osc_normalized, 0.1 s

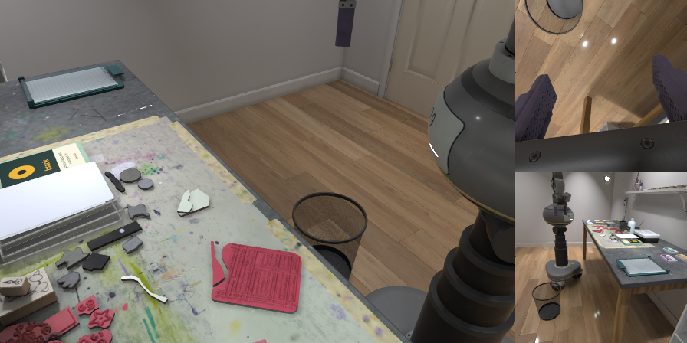R 323 -254 975, 0 0 -100, 0 100 0, 94. Camera 319 594 1215, 18 -79 -58, -98 -21 -1

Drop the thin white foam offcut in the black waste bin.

[0.000, -0.002, -0.002, 0.000, 0.000, -0.001, -1.00]
